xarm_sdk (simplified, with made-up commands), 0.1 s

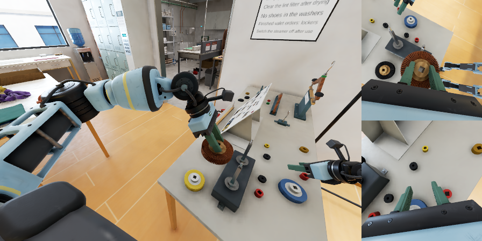R 664 -299 863, 53 35 -78, 55 -84 0, 48. L 485 32 1036, -1 -57 -82, -100 1 0, 35. Base. Camera 195 35 1323, 73 32 -60, 40 -92 0
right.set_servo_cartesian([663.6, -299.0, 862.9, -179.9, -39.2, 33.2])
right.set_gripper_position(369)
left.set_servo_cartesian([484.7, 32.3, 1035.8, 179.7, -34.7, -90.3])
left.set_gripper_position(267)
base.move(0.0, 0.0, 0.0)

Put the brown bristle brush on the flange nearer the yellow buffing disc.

right.set_servo_cartesian([679.6, -344.4, 853.2, -180.2, -36.6, 26.4])
left.set_servo_cartesian([484.7, 32.4, 1036.1, 179.7, -34.8, -90.3])
left.set_gripper_position(180)
